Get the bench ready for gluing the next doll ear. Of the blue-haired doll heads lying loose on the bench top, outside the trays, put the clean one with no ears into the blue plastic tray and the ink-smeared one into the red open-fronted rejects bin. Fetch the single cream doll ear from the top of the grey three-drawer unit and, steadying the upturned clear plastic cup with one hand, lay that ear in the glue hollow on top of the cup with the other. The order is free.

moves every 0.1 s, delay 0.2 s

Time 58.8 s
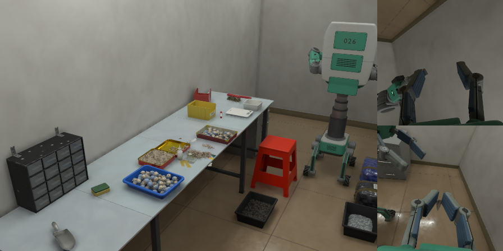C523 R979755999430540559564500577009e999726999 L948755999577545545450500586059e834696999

hold
B497500500
R499498499 B485500500
L498498499 B469500501
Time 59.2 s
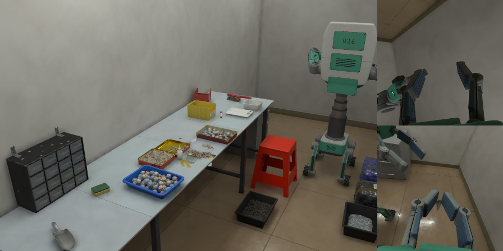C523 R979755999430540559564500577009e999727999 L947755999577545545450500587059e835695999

B455500501
B449500501
B451500501
B461500501
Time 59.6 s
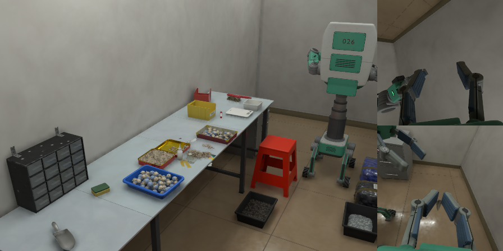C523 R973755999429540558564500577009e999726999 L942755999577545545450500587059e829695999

B476500501
hold
B497500500
B496500500
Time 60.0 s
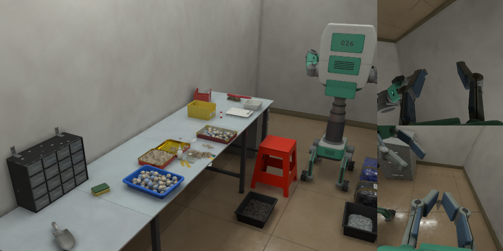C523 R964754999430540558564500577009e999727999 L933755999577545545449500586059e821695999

B491500500
B487500499
B482500499
B479500500
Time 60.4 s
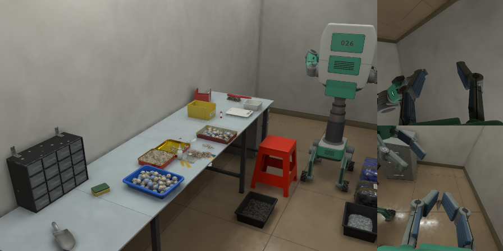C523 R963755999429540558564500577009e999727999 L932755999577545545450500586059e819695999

B476500500
B472500500
B468500499
R498498499 L498498499 B465500499
